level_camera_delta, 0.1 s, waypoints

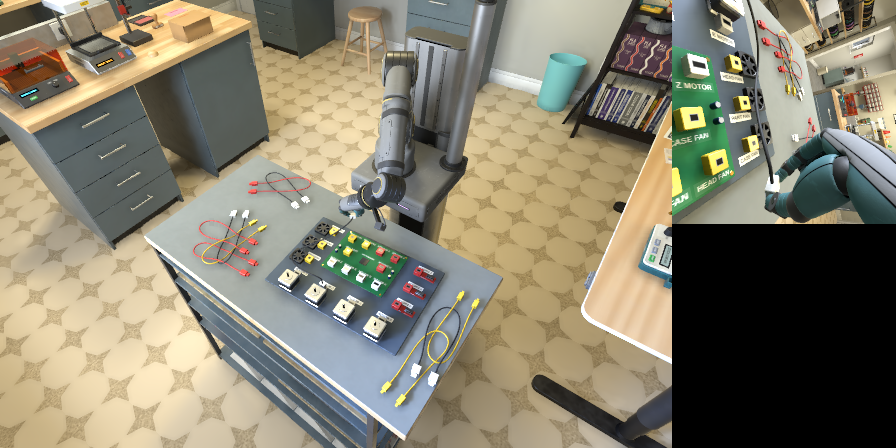R 8 820 795, 11 91 39, -96 0 27, 5, tips 9 28 105, 13 53 105, 5 37 54. Base. Camera 1758, -4 73 68, 100 5 0

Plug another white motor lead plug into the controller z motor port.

R505519510522496494495t502507498i501493498m500500500 B500501500
